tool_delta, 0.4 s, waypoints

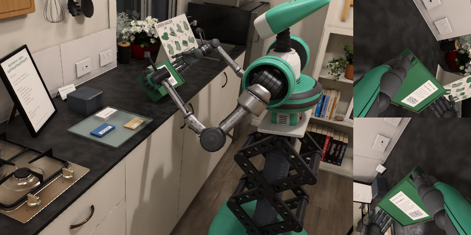R 54 574 1730, -47 5 -88, -67 64 39, 29, tips 55 104 74, 27 143 97, 5 153 102, -18 145 97, -40 123 85. L -37 573 1560, 41 3 91, 71 -64 -29, 30, tips 55 -104 74, 27 -143 97, 5 -155 100, -17 -145 97, -40 -123 85. Base. Camera 1631, 3 46 89, 100 -6 0

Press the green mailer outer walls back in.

R526534505502498533497t500500500i500500499m497494506r500501499 L527466504499499467497t500500500i500500500m498507508r500500500l500500500 B500500500
